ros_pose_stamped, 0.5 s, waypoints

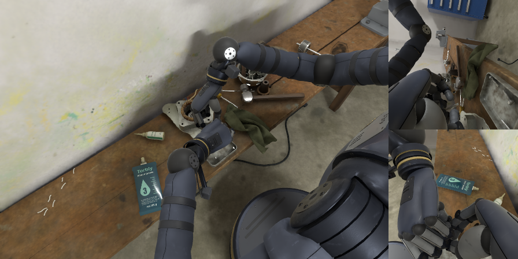R 425 106 122, -55 7 -83, 39 90 -18, 3, tips 15 37 125, 24 55 125, 7 55 126, -10 41 65, -22 39 59. L 415 106 99, 56 -37 -74, 35 92 -19, 6, tips 17 -32 106, 18 -62 108, 6 -44 73, -10 -40 65, -21 -40 59. Base. Camera 137 405 783, 41 -33 -85, -66 -75 -3
right_pose: {position: {x: 0.4253, y: 0.1062, z: 0.1222}, orientation: {x: -0.216, y: -0.932, z: 0.029, w: 0.288}}
right_gripper: {position: 0.0030}
right_thumb: {thumb_x: 0.0148, thumb_y: 0.0367, thumb_z: 0.1246}
right_index: {index_x: 0.0243, index_y: 0.0550, index_z: 0.1252}
right_middle: {middle_x: 0.0068, middle_y: 0.0545, middle_z: 0.1257}
right_ring: {ring_x: -0.0100, ring_y: 0.0407, ring_z: 0.0647}
right_little: {little_x: -0.0218, little_y: 0.0387, little_z: 0.0588}
left_pose: {position: {x: 0.4154, y: 0.1058, z: 0.0988}, orientation: {x: 0.137, y: 0.922, z: -0.154, w: 0.328}}
left_gripper: {position: 0.0065}
left_thumb: {thumb_x: 0.0174, thumb_y: -0.0317, thumb_z: 0.1061}
left_index: {index_x: 0.0183, index_y: -0.0623, index_z: 0.1077}
left_middle: {middle_x: 0.0064, middle_y: -0.0440, middle_z: 0.0734}
left_ring: {ring_x: -0.0097, ring_y: -0.0401, ring_z: 0.0648}
left_little: {little_x: -0.0214, little_y: -0.0397, little_z: 0.0585}
base: {forward: 0.0000, left: 0.0000, turn_left: 0.000}

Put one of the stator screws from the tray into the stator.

right_pose: {position: {x: 0.4472, y: 0.1035, z: 0.1394}, orientation: {x: -0.209, y: -0.939, z: 0.028, w: 0.270}}
right_gripper: {position: 0.0000}
right_thumb: {thumb_x: 0.0149, thumb_y: 0.0384, thumb_z: 0.1242}
right_index: {index_x: 0.0241, index_y: 0.0543, index_z: 0.1249}
right_middle: {middle_x: 0.0068, middle_y: 0.0536, middle_z: 0.1253}
right_ring: {ring_x: -0.0100, ring_y: 0.0409, ring_z: 0.0646}
right_little: {little_x: -0.0215, little_y: 0.0387, little_z: 0.0587}
left_pose: {position: {x: 0.4085, y: 0.1181, z: 0.1098}, orientation: {x: 0.122, y: 0.928, z: -0.153, w: 0.317}}
left_gripper: {position: 0.0069}
left_thumb: {thumb_x: 0.0174, thumb_y: -0.0314, thumb_z: 0.1061}
left_index: {index_x: 0.0183, index_y: -0.0622, index_z: 0.1076}
left_middle: {middle_x: 0.0064, middle_y: -0.0439, middle_z: 0.0742}
left_ring: {ring_x: -0.0097, ring_y: -0.0403, ring_z: 0.0657}
left_little: {little_x: -0.0207, little_y: -0.0394, little_z: 0.0595}
